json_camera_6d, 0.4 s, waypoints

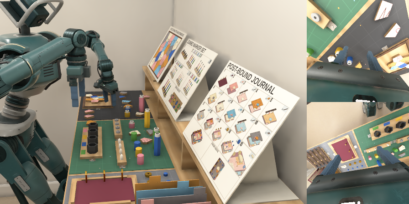R -261 -14 1177, -1 95 31, -1 -31 95, 110. L -232 -1 1802, 5 88 47, -69 -31 65, 58. Base. Camera 652, 2 -95 -31
{"right": {"position": [-0.261, -0.014, 1.177], "rotation": [-1.000, -0.004, -0.015, -0.013, -0.310, 0.951], "gripper": 0.110}, "left": {"position": [-0.232, -0.001, 1.802], "rotation": [-0.719, 0.358, -0.596, -0.694, -0.311, 0.650], "gripper": 0.058}, "base": [0.000, 0.000, 0.000]}

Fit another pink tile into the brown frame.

{"right": {"position": [-0.261, -0.014, 1.177], "rotation": [-1.000, -0.004, -0.014, -0.012, -0.311, 0.950], "gripper": 0.110}, "left": {"position": [-0.162, 0.033, 1.690], "rotation": [-0.920, 0.323, -0.221, -0.332, -0.348, 0.876], "gripper": 0.058}, "base": [0.000, 0.000, 0.000]}
